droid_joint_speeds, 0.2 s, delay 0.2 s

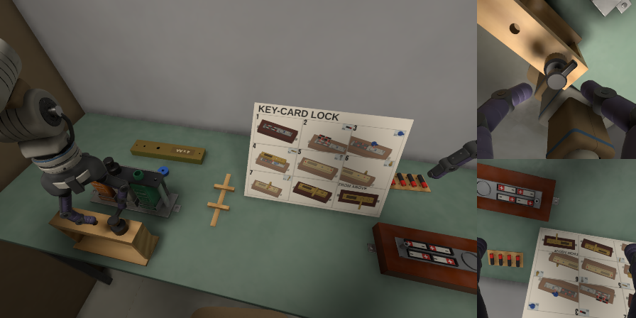R joints -18 138 37 119 -72 43 59, 310 -357 374, 0 0 -100, 0 100 0, 126, tips 0 -74 146, 0 74 147. L joints 117 48 -118 125 -72 15 -70, 302 294 211, -8 -6 -100, 58 -82 0, 45, tips 0 31 146, 0 -31 146. Torso joints 616. Base. Head 3 49. Camera 94 4 633, 66 3 -75, 5 -100 0

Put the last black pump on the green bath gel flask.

[0.00, 0.00, 0.00, 0.00, 0.00, 0.00, 0.00, 0.00, 0.000, 0.000, 0.000, 0.000, 0.000, 0.000, -0.30, -0.04, -0.07, -0.07, 0.15, -0.30, -0.02, 0.64, 0.000, 0.000, 0.000, 0.000, 0.000, 0.000, 0.000, 0.000, 0.000, 0.00, 0.00, 0.00]
